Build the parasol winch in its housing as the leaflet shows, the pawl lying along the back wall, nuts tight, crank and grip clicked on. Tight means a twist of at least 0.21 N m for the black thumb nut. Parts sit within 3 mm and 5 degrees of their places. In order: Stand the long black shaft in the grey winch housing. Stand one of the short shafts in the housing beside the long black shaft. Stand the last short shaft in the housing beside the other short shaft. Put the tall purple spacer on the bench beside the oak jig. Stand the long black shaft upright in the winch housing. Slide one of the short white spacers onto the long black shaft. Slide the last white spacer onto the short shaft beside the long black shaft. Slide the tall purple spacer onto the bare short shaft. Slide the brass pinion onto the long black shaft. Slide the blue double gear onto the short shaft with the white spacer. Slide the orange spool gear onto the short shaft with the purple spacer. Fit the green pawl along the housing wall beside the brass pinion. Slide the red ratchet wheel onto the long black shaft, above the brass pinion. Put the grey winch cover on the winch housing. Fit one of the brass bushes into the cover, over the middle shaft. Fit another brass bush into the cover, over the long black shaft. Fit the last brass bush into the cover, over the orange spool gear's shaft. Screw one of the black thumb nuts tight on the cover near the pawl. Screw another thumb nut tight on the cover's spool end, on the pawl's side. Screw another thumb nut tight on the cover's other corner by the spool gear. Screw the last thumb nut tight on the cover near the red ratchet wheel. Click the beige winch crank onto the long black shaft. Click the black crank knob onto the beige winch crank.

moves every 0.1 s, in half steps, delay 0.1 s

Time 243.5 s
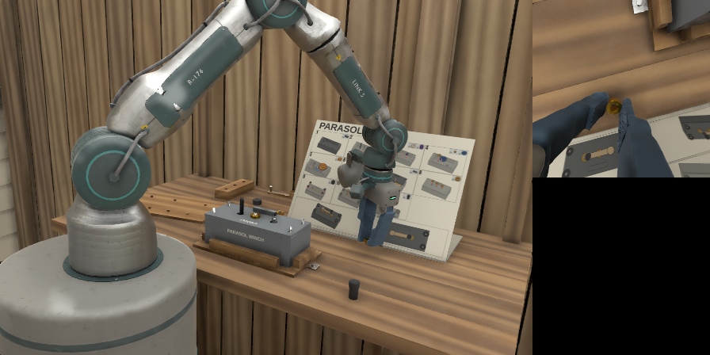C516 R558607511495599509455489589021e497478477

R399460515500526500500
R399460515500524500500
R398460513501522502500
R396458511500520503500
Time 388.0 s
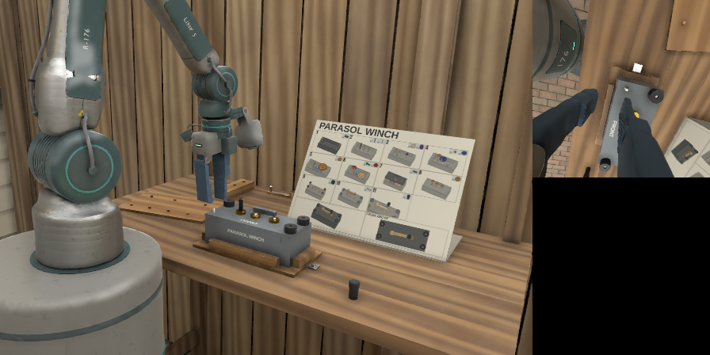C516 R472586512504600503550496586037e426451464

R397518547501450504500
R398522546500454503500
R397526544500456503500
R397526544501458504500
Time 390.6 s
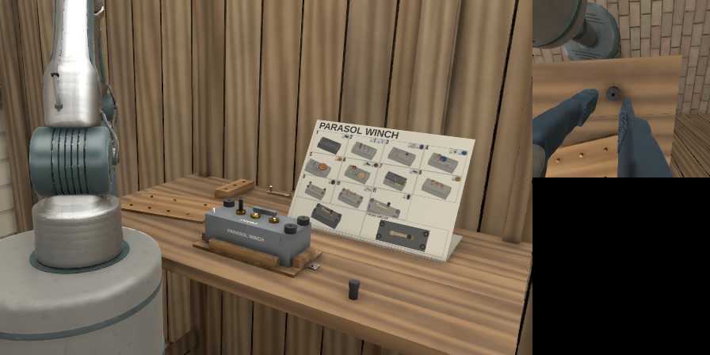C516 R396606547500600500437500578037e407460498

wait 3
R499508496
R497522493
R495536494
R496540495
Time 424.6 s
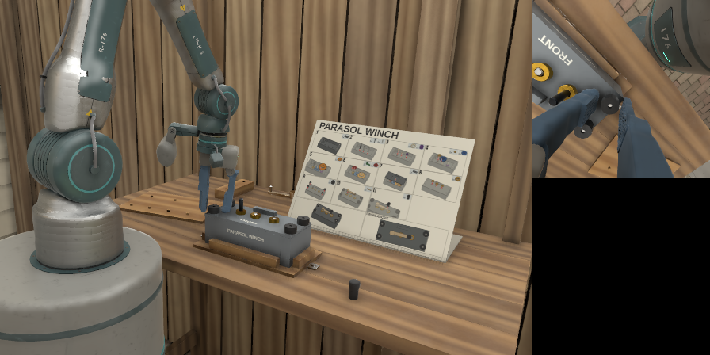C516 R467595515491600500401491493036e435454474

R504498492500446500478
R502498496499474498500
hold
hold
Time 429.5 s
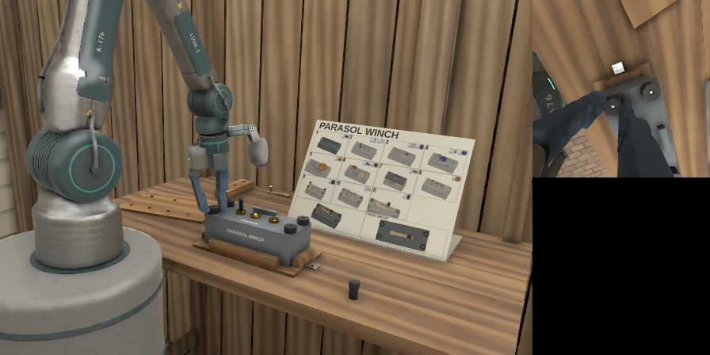C516 R475595516508600503592491538026e433453473

R497498497501516502500
R497498497500514500500
hold
hold
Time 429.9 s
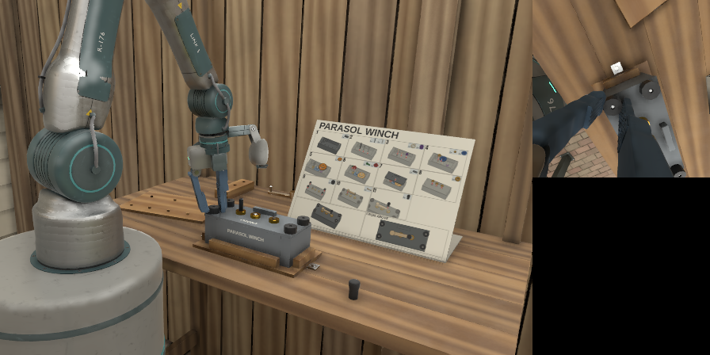C516 R475595516508600503594491532026e433453473

R499498498500504500510
R499498498500504500508
hold
hold
R499498498
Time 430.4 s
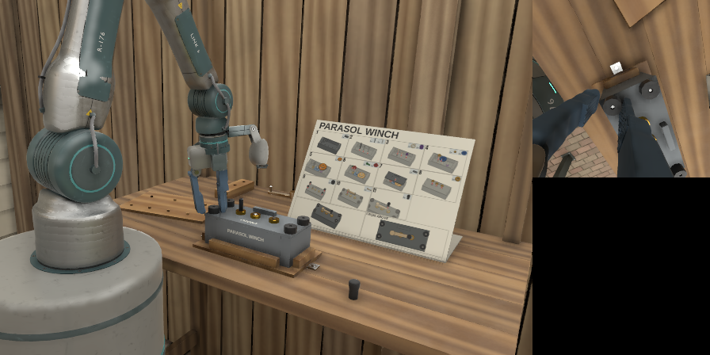C516 R475595516508600503595491531034e433453473

hold
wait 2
R499482498
R498464501500496500500
R498446517500482500500
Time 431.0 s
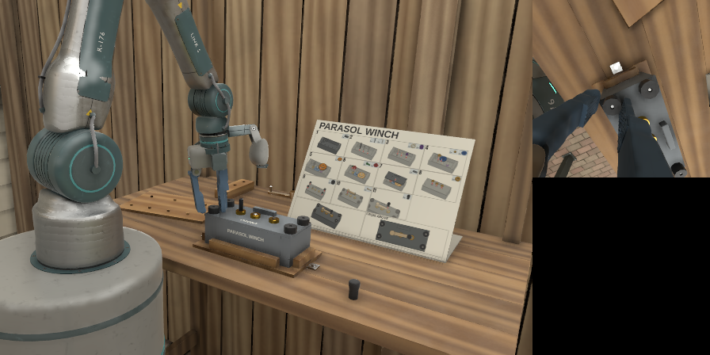C516 R475594516508600502595492531034e433453472

R499442537500464500500
R500462561500444500500
R501488578498428501500
R502502586498420501500
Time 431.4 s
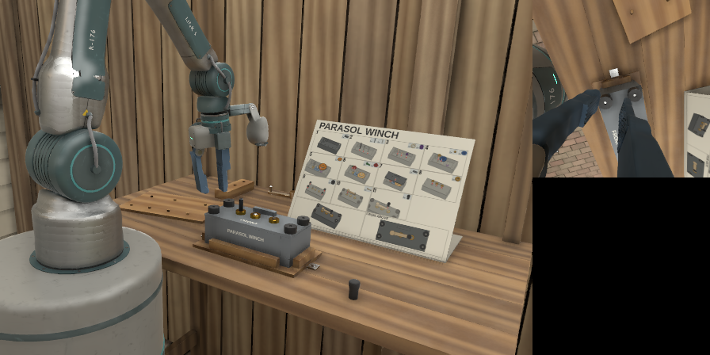C516 R475584524508600505584491554034e429452469

R501504584501420502500
R500504582501420502500
R500504582501420502500
R501504584500420500500
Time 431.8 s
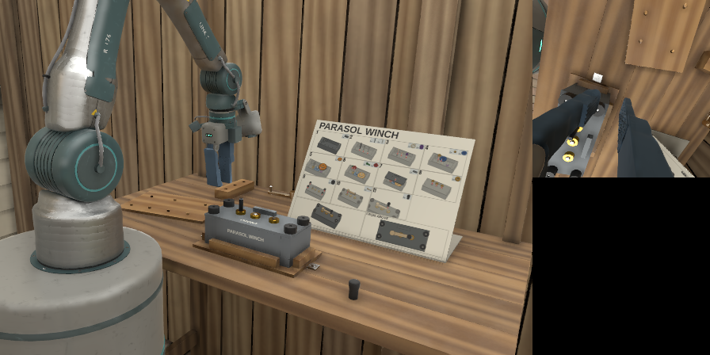C516 R476585542503600506539493592034e435455481

R502504583502420499500
R507506579503420500500
R512506575501420502500
R516508571500420500500
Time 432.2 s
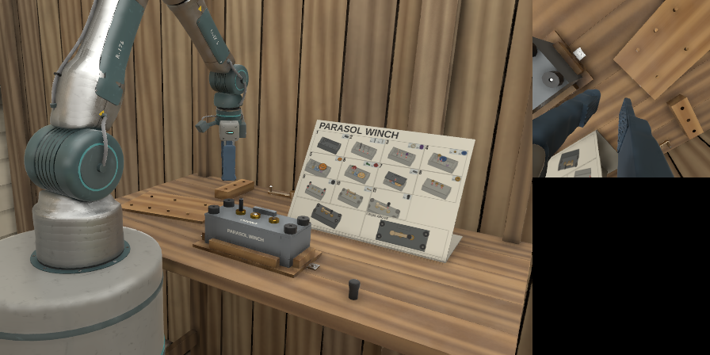C516 R476587560499600506479494598034e440461493

R521510568502420499500
R527512566502420499500
R532514562502420499500
R538516560502420499500
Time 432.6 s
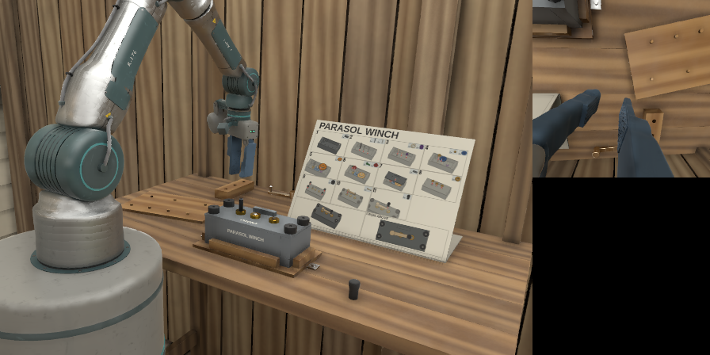C516 R481589576496600504427494568034e446469506

R542516556500420497500
R547518552500420497500
R552520548502420499500
R559522545502420499500
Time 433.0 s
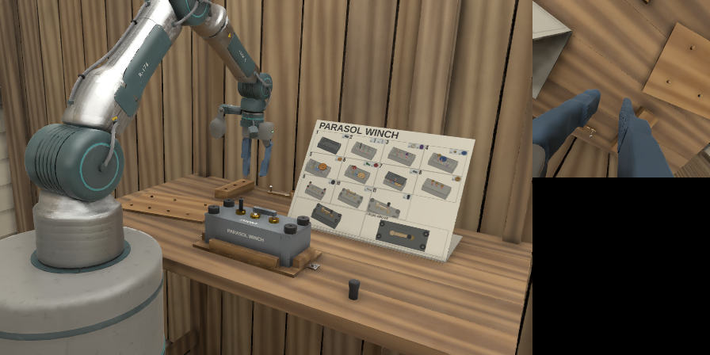C516 R490593589495600500401495515034e453480517

R565522543500420497500
R571524538500420497500
R574526535502420499500
R573526531503424497500
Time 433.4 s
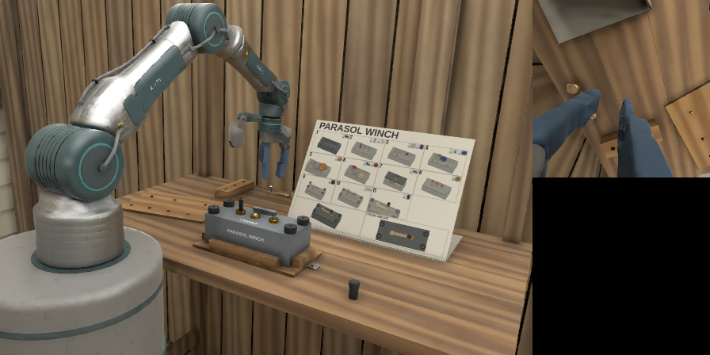C516 R504599599496600497411495456034e461494526

R567524526503432497500
R548516518503450497500
R530510512500470497500
R514502504500486497500
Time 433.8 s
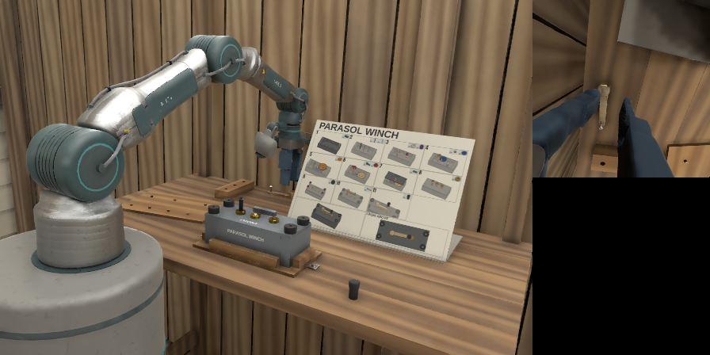C516 R518604605497600497443496418034e469509531

hold
hold
hold
hold
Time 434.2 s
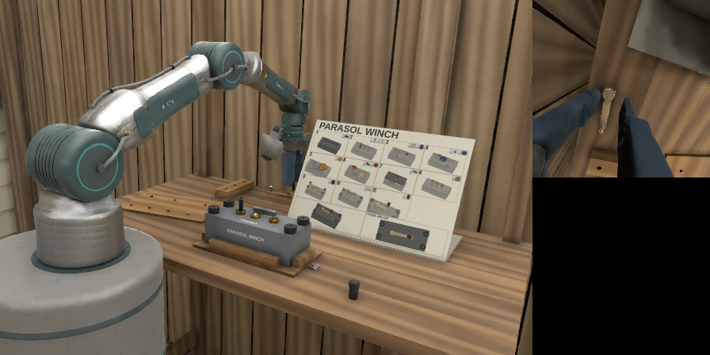C516 R520605606498600497448496415034e470512532

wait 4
R499496496
hold
hold
hold
R507506499500494500500
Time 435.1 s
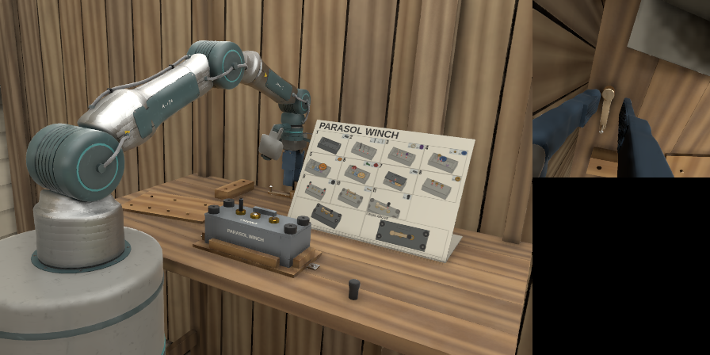C516 R520605606498600497448496415034e470511532

R515518503500490500500
R517534502500490500500
R510544500500492500500
R503536497
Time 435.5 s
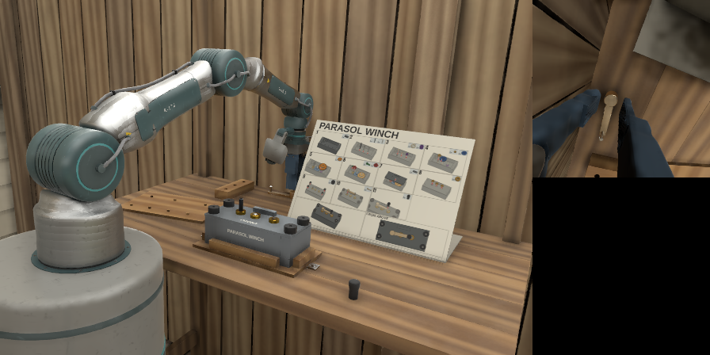C516 R522609606498600497453496412034e472516533

R499524498
R499510498
hold
hold
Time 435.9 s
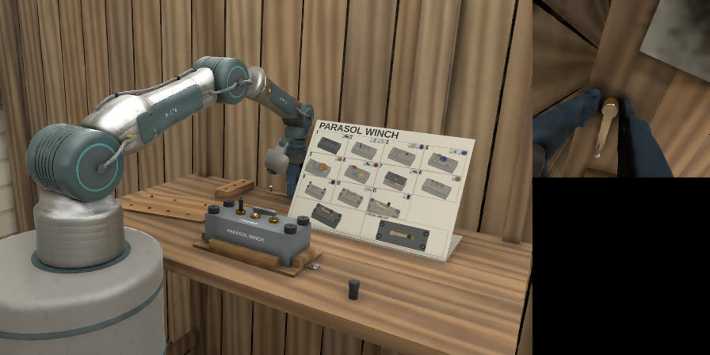C516 R523616607498600496454496411034e472520534

R499496496500500500480
hold
hold
hold
